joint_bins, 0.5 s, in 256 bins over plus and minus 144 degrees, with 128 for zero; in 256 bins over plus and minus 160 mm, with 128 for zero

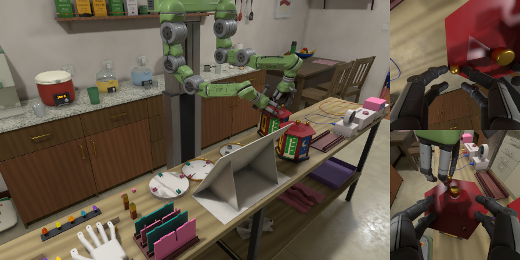R joints -16 -3 45 60 77 -91 52, 540 126 180, 15 81 -57, 98 -18 0, 80, tips 18 -48 147, 18 48 147, -18 48 147, -18 -48 146. L joints 3 2 81 16 46 -137 110, 526 245 173, -16 8 -98, -46 -89 0, 26, tips 18 21 146, 18 -21 147, -18 -21 147, -18 21 146. Torso joints 828. Base. Camera 1258 -1021 709, -68 57 -46, 64 77 0

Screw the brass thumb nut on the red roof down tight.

128 128 128 128 128 128 128 162 128 128 128 128 128 128 128 128 128 128 128 128 130 129 127 128 134 126 157 53 128 128 128 128 128 128 128 128 128 128 128 128 128 128 128 128
